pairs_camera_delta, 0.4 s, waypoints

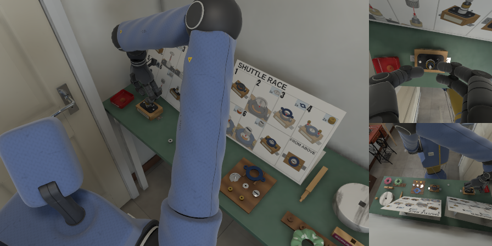R -164 -115 1219, 6 65 76, 71 51 -49, 26, tips 0 -25 158, 15 23 160, -15 23 160. Base. Camera 930, -6 -65 -76

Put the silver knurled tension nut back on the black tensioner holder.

position x=+11 y=-4 z=-46 rotation rx=+7.1 ry=-0.4 rz=+1.5 thumb thumb_x=+0 thumb_y=+0 thumb_z=+0 index index_x=+0 index_y=+0 index_z=+0 middle middle_x=+0 middle_y=+0 middle_z=+0 | base forward=+0 left=+0 turn_left=+0.0
